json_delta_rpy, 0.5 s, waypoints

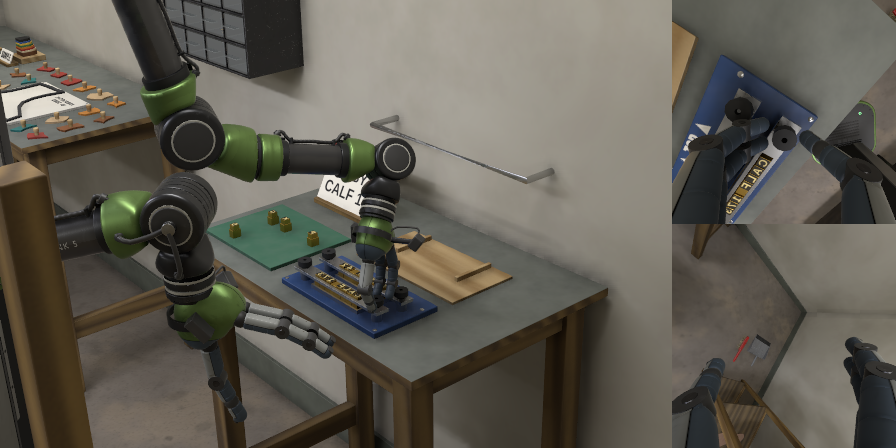R 363 -230 229, 67 -2 -74, 74 -2 67, 126, tips 0 -75 146, 12 74 147, -12 74 147. L 450 304 49, 1 2 -100, -34 -94 -2, 33, tips 0 26 146, 12 -24 147, -12 -24 147. Base. Camera 548 -1250 888, -10 91 -41, 100 9 -4

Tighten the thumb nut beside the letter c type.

{"right": {"position": {"x": -1.6, "y": -0.4, "z": 0.5}, "rotation": {"roll": 0.0, "pitch": -0.1, "yaw": 0.0}, "index": {"index_x": 0.0, "index_y": -0.1, "index_z": 0.0}, "middle": {"middle_x": 0.0, "middle_y": -0.1, "middle_z": 0.0}}, "left": {"position": {"x": -2.5, "y": -1.2, "z": 0.8}, "rotation": {"roll": -0.9, "pitch": 0.3, "yaw": 78.0}, "thumb": {"thumb_x": 0.0, "thumb_y": -0.1, "thumb_z": 0.0}, "index": {"index_x": 0.0, "index_y": 0.3, "index_z": 0.1}, "middle": {"middle_x": 0.0, "middle_y": 0.6, "middle_z": -0.6}}, "base": {"forward": 0.0, "left": -0.1, "turn_left": 0.0}}
